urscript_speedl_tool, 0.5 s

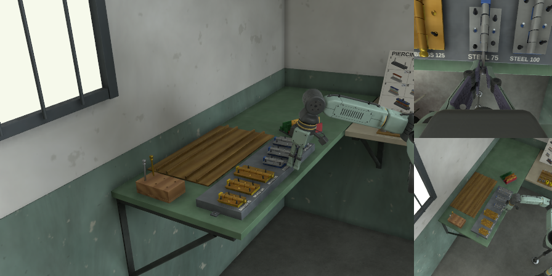R 272 714 1453, -22 97 14, 53 0 85, 11. Base. Camera 768, -2 38 92, 100 6 0

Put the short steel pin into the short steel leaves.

speedl(in_tool([-0.001, 0.000, -0.001, 0.00, 0.00, -0.01]), a=5)
rq_move(209)
set_base([0.000, 0.000, 0.000])
